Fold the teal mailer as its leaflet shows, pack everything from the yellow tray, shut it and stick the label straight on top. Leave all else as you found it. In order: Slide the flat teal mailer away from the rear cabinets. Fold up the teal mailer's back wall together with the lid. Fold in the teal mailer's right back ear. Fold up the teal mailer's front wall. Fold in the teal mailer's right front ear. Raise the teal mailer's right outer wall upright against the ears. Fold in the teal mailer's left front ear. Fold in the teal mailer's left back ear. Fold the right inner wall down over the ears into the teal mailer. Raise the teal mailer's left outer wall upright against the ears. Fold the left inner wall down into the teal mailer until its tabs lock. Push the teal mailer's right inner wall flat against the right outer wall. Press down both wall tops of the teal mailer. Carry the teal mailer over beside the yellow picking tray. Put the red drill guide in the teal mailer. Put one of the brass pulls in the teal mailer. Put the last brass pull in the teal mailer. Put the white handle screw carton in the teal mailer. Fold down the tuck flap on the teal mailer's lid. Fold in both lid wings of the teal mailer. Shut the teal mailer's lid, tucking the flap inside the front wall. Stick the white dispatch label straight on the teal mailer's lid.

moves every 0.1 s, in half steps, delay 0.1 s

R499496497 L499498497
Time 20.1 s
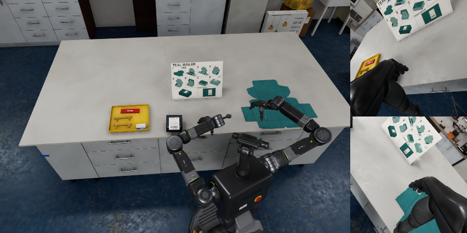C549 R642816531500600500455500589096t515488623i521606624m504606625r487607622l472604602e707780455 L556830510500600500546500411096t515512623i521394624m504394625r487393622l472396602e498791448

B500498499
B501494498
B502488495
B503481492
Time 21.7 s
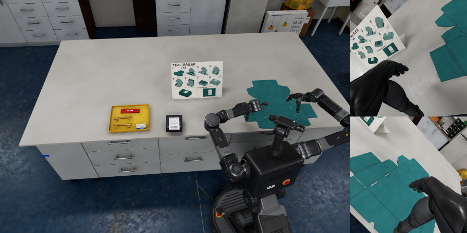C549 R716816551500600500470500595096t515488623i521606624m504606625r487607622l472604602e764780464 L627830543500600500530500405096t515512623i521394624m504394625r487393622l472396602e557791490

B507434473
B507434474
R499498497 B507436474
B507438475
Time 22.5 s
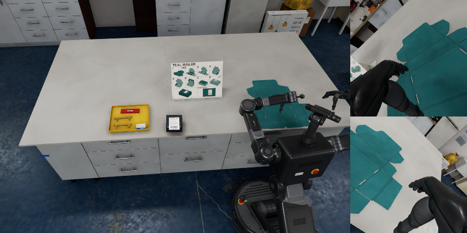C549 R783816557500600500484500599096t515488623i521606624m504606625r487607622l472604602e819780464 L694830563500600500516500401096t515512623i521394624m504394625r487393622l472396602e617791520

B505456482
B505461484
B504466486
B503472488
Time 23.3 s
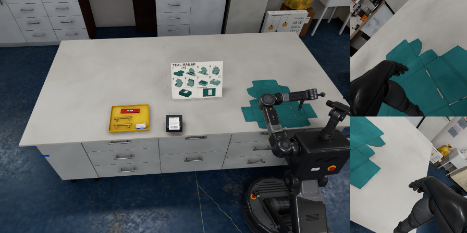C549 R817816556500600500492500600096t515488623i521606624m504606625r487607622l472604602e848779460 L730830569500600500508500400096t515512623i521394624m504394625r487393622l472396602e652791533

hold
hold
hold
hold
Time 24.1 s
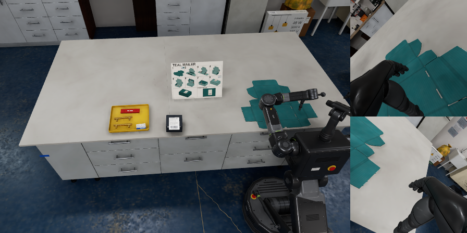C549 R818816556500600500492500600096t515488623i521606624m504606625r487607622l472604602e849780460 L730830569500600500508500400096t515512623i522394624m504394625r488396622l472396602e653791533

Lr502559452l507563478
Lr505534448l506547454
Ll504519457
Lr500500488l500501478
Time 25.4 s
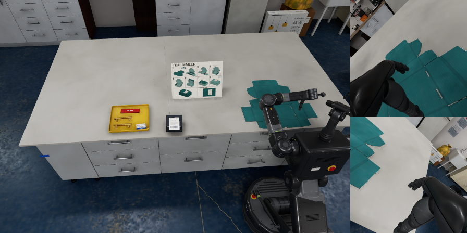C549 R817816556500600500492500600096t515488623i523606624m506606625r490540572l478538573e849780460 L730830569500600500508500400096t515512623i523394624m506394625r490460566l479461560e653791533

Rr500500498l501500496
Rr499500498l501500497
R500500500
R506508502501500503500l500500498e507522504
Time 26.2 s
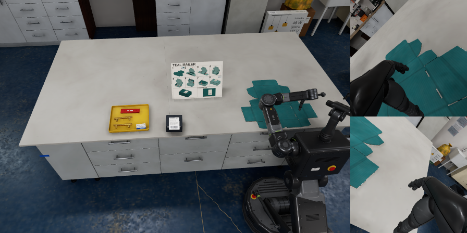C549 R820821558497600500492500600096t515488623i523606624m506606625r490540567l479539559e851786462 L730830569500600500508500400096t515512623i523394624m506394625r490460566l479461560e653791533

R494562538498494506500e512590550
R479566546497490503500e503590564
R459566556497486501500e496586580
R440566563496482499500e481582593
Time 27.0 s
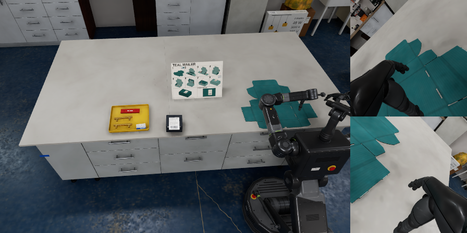C549 R804845581498600495472504596096t515488623i523606624m506606625r490540567l479539559e848816491 L730830569500600500508500400096t515512623i523394624m506394625r490460566l479461560e653791533

R397504556505474476500e442504599
R403492549508476475500e441494588
R413486542508478475500e445484575
R427484532509482478500e452482560
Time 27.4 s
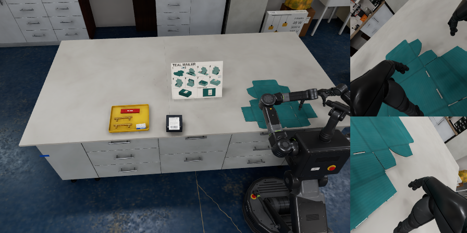C549 R785845592515599499457507590096t515488623i523606624m506606625r490540567l479539559e837818511 L730830569500600500508500400096t515512623i523394624m506394625r490460566l479461560e653791533

R445484523508488482500e460484546
R462486513506492487500e471488531
R479490506504496493500
hold
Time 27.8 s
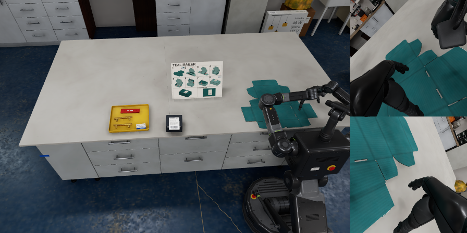C549 R775843597526596505450509586096t515488623i523606624m506606625r490540567l479539559e829814521 L730830569500600500508500400096t515512623i523394624m506394625r490460566l479461560e653791533

hold
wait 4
R497496497
R497494497
hold
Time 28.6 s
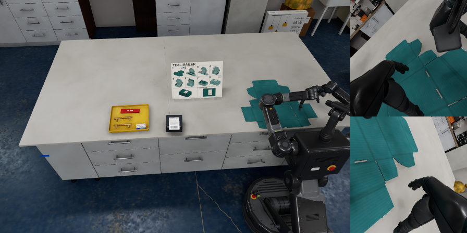C549 R775843597526596506450508586096t515488623i523606624m506606625r490540567l479539559e829814521 L730830569500600500508500400096t515512623i523394624m506394625r490460566l479461560e653791533

R497494497
hold
hold
R499504497t500501500i500497501m500499500 L454508507499506504500t500499500i501503501m500501500
R499512497t500506501i500490501m500493500 L410520514500514508500t500494501i501510501m500507500
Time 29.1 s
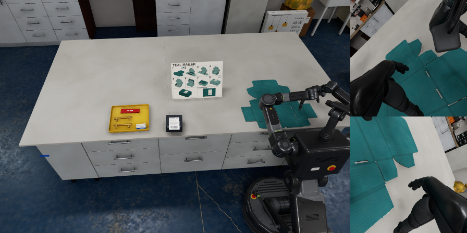C549 R775842597526596506450508586096t515488623i523606624m506606625r490540567l479539559e828814521 L730830569500600500508500400096t515512623i523394624m506394625r490460566l479461560e653791533

R499518497t500512501i500485501m500488500 L378530521499516510500t500488501i500515501m500512500
R496516499500498500500t500514501i501488500m500488500 L379530519499518510500t500486501i500512500m500512500e395520473
R499516497t500512500i501496500m500488500 L383528520497518510500t500488500i500504500m500512500e399518466
R501518496t500504500i500496500m500495500 L385526519497518510500t500496500i500504500m500505500e405518462
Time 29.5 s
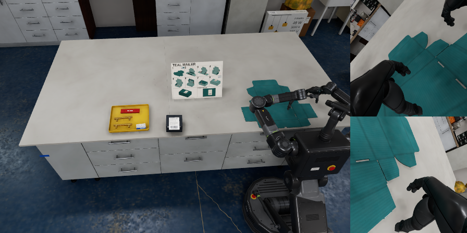C549 R774845597526596506450508586079t515499624i523591626m506595625r490540567l479539559e829815521 L710835573494600499498499400080t515501624i524409626m506405625r490460566l479461560e635795530

R499518496t500504500i500497500m500495500 L385528519499518510500t500496500m500505500e411520457
R499518497t500507500i500496500r500501499 L383530520499518510500t500493500i500505500r500500499l500500499e414522452
R498514499t500502500i500499500 L382526522499518510500t500498500i500501500r499500500e423520451
R499516497 L384526522499516510500e428518448
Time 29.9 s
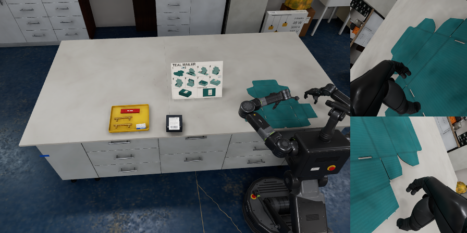C549 R775849597526596506449508586066t515506624i524587626m506588625r490540566l479539559e829817520 L687841577487599499486497401066t515494624i524413626m506412625r490460566l479461560e617799522

R499514497 L385528520499516510500r500500501
R499508497 L385528520499516510500
L383528520499518510500
L385528520499518510500l500500501
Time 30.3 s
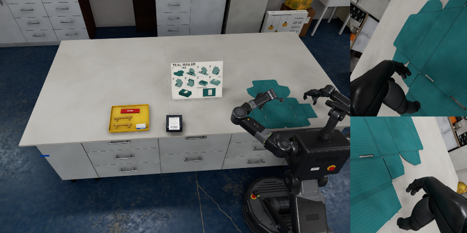C549 R775852597526596506449508586066t515507624i524587626m506588625r490540566l479539559e830818520 L664846582480598500475495403066t515494624i524413626m506413625r490460566l479461559e603802512

R499500497 L391528520499516510500
R501506496 L402530518499514510500e472510464
R500522492 L438538504498510506500e481510475
R503536484 L476542488
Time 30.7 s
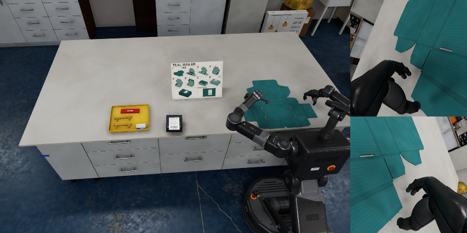C549 R774853597526596506449508586066t515506624i524587626m506587625r490541566l479539559e830818519 L643853586474596501465492407066t515494624i524413626m506413625r490460566l478461560e595806503

R504530466 L500532466
R506512447500500500500 L506512447
R506506420 L507508418
R508506406 L507508406i502504500
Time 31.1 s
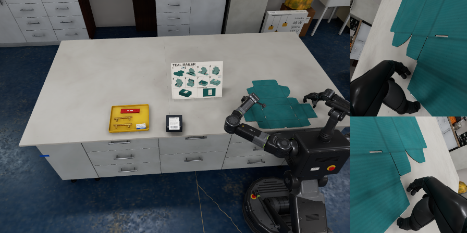C549 R775858591526596507449507586067t515506624i523590625m506587625r490541566l479539559e833820516 L640857582473596503463493407068t515494624i522409625m506413625r490460566l478461560e592808498

R507506416i502495500 L507506418i502506500
R503502444 L508504442t500502500i502505501m500498500
R492486485497498497500i502494500e498488506 L522486471i502504501
R481470519497498495500i501495501 L540470485497502497500e509482518
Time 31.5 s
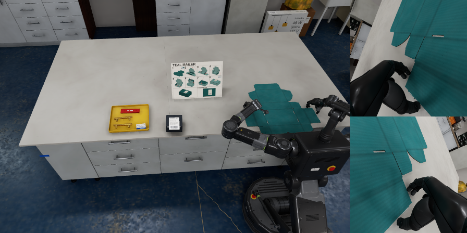C549 R776858577526596507450507586067t515506624i523589625m506587625r490540566l479539559e839819507 L641858567473596504463493407068t515494624i523410625m506412625r490460566l478461560e587808489

R471468552502494492500 L571468482498502493500
R468482570507492490500i499501500 L592478466497502489500i500499500
R465494579510492488500i499502500 L611488455498502487500i499498500
R465494583510492488500 L614490452498504485500
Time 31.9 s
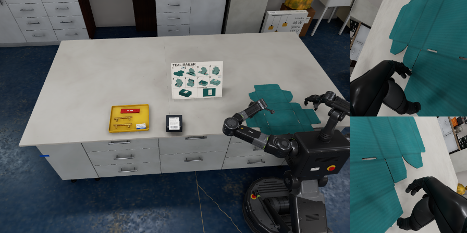C549 R771854585530595509447509584065t515506624i524585626m506587625r490541566l479539559e833818516 L653853563477597502462493408069t515495624i525413626m506411625r490460566l478461560e590806494

R465496583510490488500 L613490454498504485500e538496554
R466496582510490488500 L611492453498504485500e545494558
R467496580512490489500 L611492453498502487500
R466496582512492489500 L611492453498502485500
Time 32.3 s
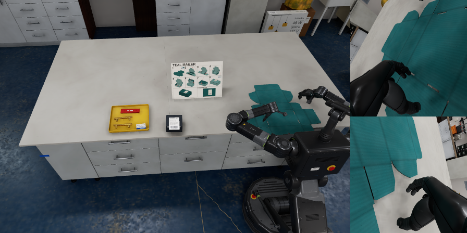C549 R765853602537592516443508582066t515506624i523587626m506587625r490541566l479539559e822819526 L675852554487599502459496409070t515495624i524411626m506411625r490460566l478461560e597805504

R465496583512492487500 L611490455498504485500
R465494583512490487500e431488539 L606498456498504485500
R464496581510490488500 L585522464499502489500
R467494578510492488500 L556548474499502491500
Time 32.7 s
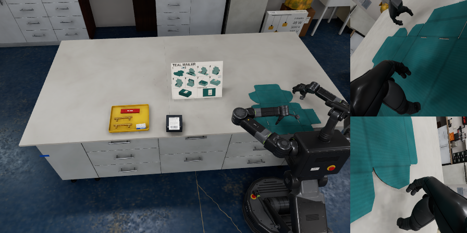C549 R759853619543587525439508579066t515506624i523587626m506587625r490541566l479539559e809818535 L697851545496600501457499410070t515495624i524411626m506411625r490460566l478461560e609807517

R474498557509494492500 L525556487
R485496535 L508546494e506528502
R496496513504498499500 L499530497
R498498506503498499500 L499532496
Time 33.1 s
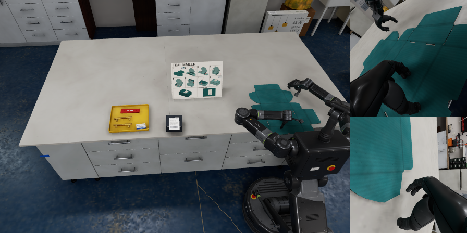C549 R754852631546583530436508576066t515506624i523587626m506587625r490541566l479539559e798817540 L705858542501600501456501410069t515496624i524412626m506412625r490460566l478461560e614812520

L497534497i500498500m501498501
Lm502497501
Lt502498501i501497500
Li501496499m502496501
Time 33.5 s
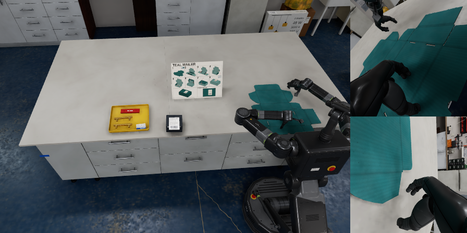C549 R754852632547583532435508576066t515506624i523587626m506587625r490541566l479539559e797817540 L705858543501600501457501410070t514497624i523413626m506413625r490460566l478461560e614812520

Lt502497501
Li501495499m502495501
Lt502496501i500499500
R502496501 Li500501501m502493502
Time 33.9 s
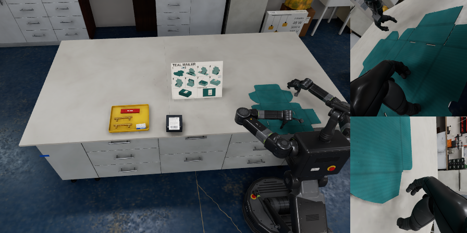C549 R754852632547583532435507576066t515506624i523587626m506587625r490541566l479539559e797817540 L705858543500600500457500410072t514498624i524409625m506413624r490460566l478461560e614812521

Lt502495501
Lt502495501i499502500m501492502
Lt502495501i499503500
Lt502494501m502492502
Lm502491503
R500510500 Lt503494501i500503501
R499534502503500499500 Lm502490503
R497542497 Lt503493501i500501500
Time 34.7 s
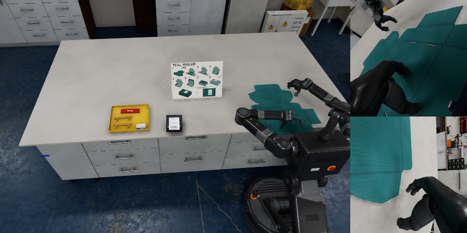C549 R754853632547582532435507576066t515506624i523587626m506587625r490541566l479539559e797817540 L705858543500600501457501410070t515497624i524411626m506413625r490460566l478461560e615812521

R495528488 Lm502490502
R495508482 L497534495m502489502
R496506478 Li500499500
R498506485492500504500i502500500 Lt503494500
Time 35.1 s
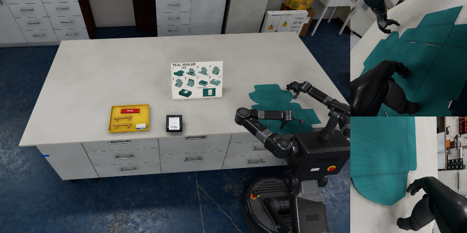C549 R753857630547582533435506576066t515506624i522588626m506587625r490541566l479539559e798820539 L705858542500600501457501410069t515496625i523412625m506412625r490460566l478461560e614812521

R500506492485500514500i503499500 Lt503494500i500499500m501489501
R504504499476502522500
R504504501473502527500
R503502503473500525500i504497500 Lm502488502
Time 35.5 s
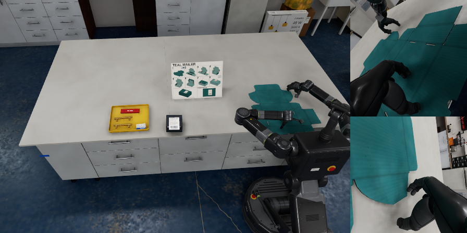C549 R753857628539589525436506576067t515506624i522590625m506587625r490541566l479539559e799820539 L705858542500600501457501410070t514496624i524411625m506411625r490460566l478461560e614812521

R502500501475500526500i504496500
R502496501478500523500
R500488500481500521500i504495500
R498478499481500521500i504494500
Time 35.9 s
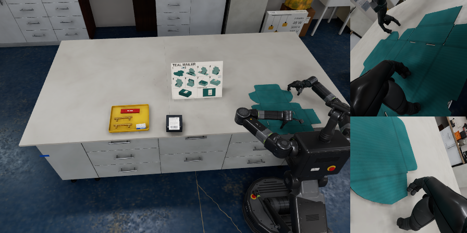C549 R754857629524597511436507577068t515506624i523591625m506587625r490541566l479539559e797819539 L705858542500600501457501410070t515496624i524411625m506412625r490460566l478461560e614812521

R497468497481498521500i504493500 Lt504493501m502487502
R494460492481498521500i504493500
R493452487481498519500i504492500 Lm502486502
R493442481481500519500 Lt504492501
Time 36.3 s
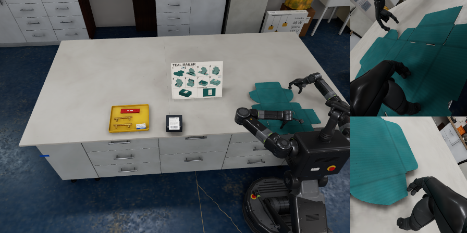C549 R754852629510599500437507577068t515506624i523590625m506587625r490541566l479539559e794816541 L705858543500600501457501410070t515497624i524411625m506412625r490460566l478461560e614812521

R494432473479500519500i505490501
R494424460478502518500e504458501 Lm502485501
R493418450474504517500i505489501
R494432452477504512500i505488501 Lm502484501
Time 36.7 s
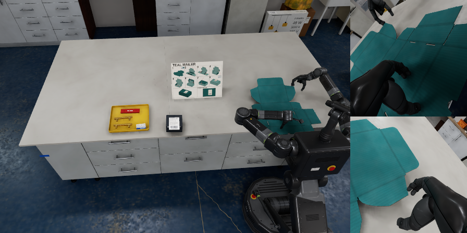C549 R754838624498599488439509579068t515506624i523592625m506587625r490541566l479539559e793809541 L705858543500600501457501410070t515496624i524411625m506412625r490460566l478461560e614812521

R494464467486500506500i505487500 Lt504492501
Ri503488500
hold
hold
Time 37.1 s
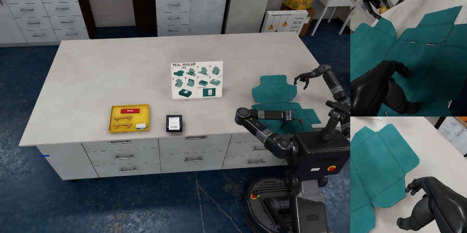C549 R754831619493598481441511580064t515506624i526584625m506587625r490541566l479539559e795805541 L705858542500600501456501410071t515496624i524411625m507408625r490460566l478461560e614812520

Ri501494500 Lt505492501m502489502
Ri501496500 Lm502490502
R498508499499496497500
R495536517509492490500i500497500 Lt503495501m501493501
R491566537521488481500i500498500 Lt501493500i500503500m500501500r500500499l501500499
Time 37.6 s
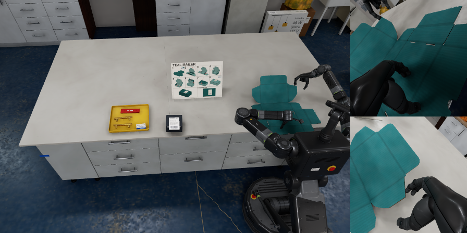C549 R754831619494598481440512579064t515506624i526584626m506587625r490541566l479539559e795805541 L705858542500600501456501410071t515496625i524411625m507408626r490460566l478461560e614812520

R492588546527486473500i499498500 Lt501489500i500505500m500505500r500500497l501500497
R494594544528488471500i501497500 Lt501485500i500506500m500507500
R497586530522490476500i501496500 Lt501485500i500504500r500500497l501500497
R500572519516492484500i501497500 Lt501488500i500502500m500504500r500500497l501500497
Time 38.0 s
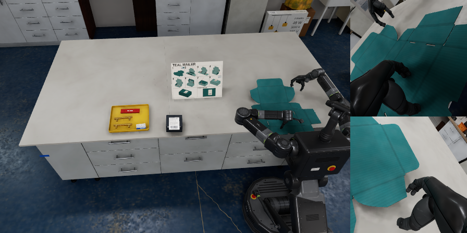C549 R754845628509600497437508577065t515506624i524586625m506587625r490541566l479539559e792811542 L705858543501600501456501410071t514498624i523413625m506410625r490460564l479461558e614812521

R501544509509496492500 L496534492499500502500t501491500i500501500m500503500r500500497
Ri500499500 Lt501492501i500500501m500502501r500500497l500500498
Ri499501500 Lt501494501r500499498l500499499
Li500499501r500498500
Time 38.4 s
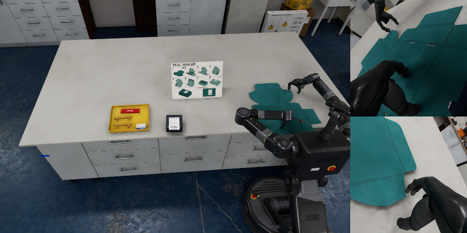C549 R754855631516599505435507576064t515506624i525584625m506587625r490541566l479539559e792816541 L705858543501600501457501410072t514498624i523413625m506410624r490460561l479461555e615812521

Ri499502500 Lt502495501i501499500l500500501
Ri500502500 Lt502496500r499500502l500500502
Ri500503500
R498502499 Lr500500502l500500502
Lm500501501
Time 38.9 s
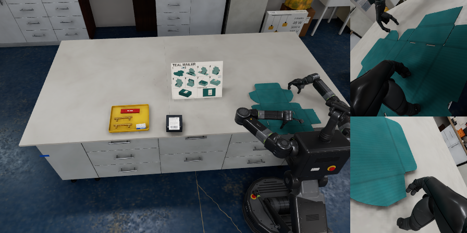C549 R754855631516599505435507576066t515506624i524586625m506587625r490541566l479539559e792816541 L705858543501600501457501410072t514498624i523413625m506410625r490459562l479460556e615812521

Lr500500502
R500500500 Lt501497501i500499500l500500501
hold
hold
R499508496 Li501498500
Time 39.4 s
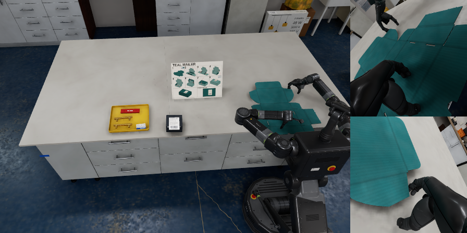C549 R754855631516599505435507576066t515506624i524587625m506587625r490541566l479539559e792816541 L705858543501600501457501410072t513498624i523413625m506410625r490459564l478460558e615812521

R498514493497500503500
R499502489491502508500 Lr500500501l501501501
R502480488484506510500i500499500
R501462484481506513500
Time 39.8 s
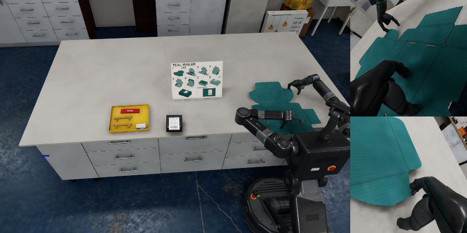C549 R754856630513599501436508576067t515506624i523590625m506587625r490541566l479539559e792817541 L705858543501600501457501410072t513498624i523413625m506410625r490459564l479461558e615812521

R500456479479506514500i501497500
R498448472475510519500i501496501
R499444464473512521500i502494501
R499446458473512521500i502493501e516478497
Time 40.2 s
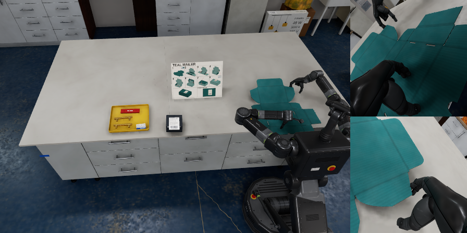C549 R754847626502599486440512579068t515506624i522592625m506587625r490541566l479539559e791813542 L705858543501600501457501410072t513498624i523414625m506410625r490459565l479461559e615812521

R498450451475512519500i502492501e532486493
R497438442483508515500i502491501
R498422434
R499426437i501496500
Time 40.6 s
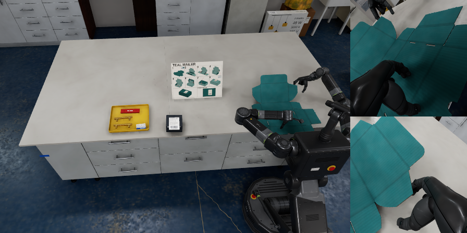C549 R753836616488596474445516582065t515506624i524586626m506587625r490541566l479539559e796810541 L705858543501600501457501410072t513498624i523414625m506410625r490459565l479461559e615812521

R499444443503498499500
R499458449504498499500i501499499
R498462451505498497500i501500499
R499466449505498497500i501502500
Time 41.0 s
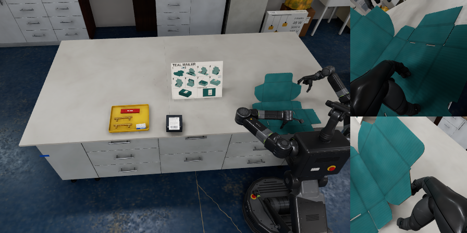C549 R753825605488596475444514582064t515506624i524583625m506587625r490541566l479539559e806809537 L706858543500600501457501410072t513498624i523413625m506410625r490459565l479461559e615812521

R498468445506498495500
R499470443506498495500i501503500e536492480
R497472442506498495500
R497478442506498495500i501502500
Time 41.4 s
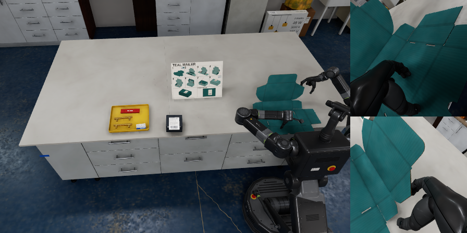C549 R754820595492597479445513582065t515506624i524586625m506587625r490541566l479539559e813808533 L706858543500600501457501410072t513498624i523413625m506410625r490459565l479461559e615812521

R498486441508498496500
R498488439508496496500i501501500
R500490441508496496500
R499494462
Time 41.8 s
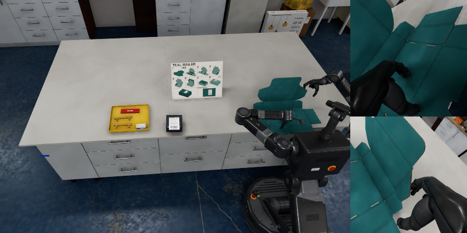C549 R754817583495599485444510582066t515506624i524588625m506587625r490541566l479539559e820808529 L706858543500600501457501410072t513498624i523413625m506410625r490459565l479461559e615812521

hold
hold
hold
R501502456507498498500i501499500
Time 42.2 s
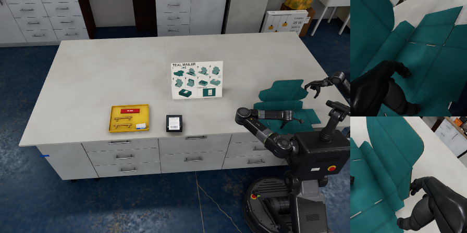C549 R754816580495599486444509582066t515506624i524588625m506587625r490541566l479539559e822808527 L706858543500600501457501410072t513498624i523413625m506410625r490459565l479461559e615812521

R507508410514496494500
R511520384519490491500e567508439
R511530390517484493500 L492530493
R510538407511476497500 L475512494
